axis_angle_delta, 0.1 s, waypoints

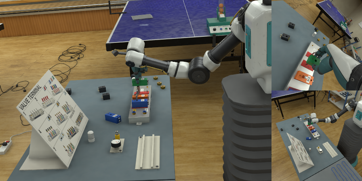R 516 -474 130, 1 0 -100, -4 -100 0, 24, tips 14 27 124, 22 66 126, 5 66 125, -10 43 56, -22 42 51. Base. Camera 375 1376 795, 8 -93 -36, -100 -5 -9

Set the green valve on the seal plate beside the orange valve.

position: 0.0 -0.1 -0.4; gripper: 0.9; thumb: 0.3 3.4 -1.4; index: -0.1 -1.9 -0.6; middle: 0.0 -1.6 -0.7; ring: -0.1 0.0 0.0; little: 0.1 -0.1 0.1
base: 0.0 0.1 0.0
